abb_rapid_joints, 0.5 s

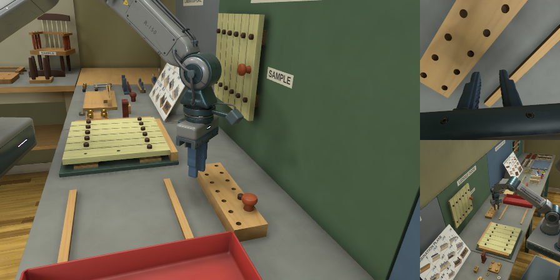R joints -19 50 -36 89 34 52 5, 631 -45 883, 0 -1 -100, -55 -84 1, 25. Torso joints 525. Base. Camera 581 -661 1212, 11 92 -38, 99 -10 5
MoveAbsJ [-19.0,50.1,-35.8,89.1,33.9,52.2,4.9], vmax, fine, tool0;
g_MoveTo 25.4;
Set_torso [525.0];
Set_base [0.0,0.0,0.0];

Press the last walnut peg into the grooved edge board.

MoveAbsJ [-9.3,63.3,-38.2,62.2,37.1,65.6,18.7], vmax, fine, tool0;
Set_torso [526.4];
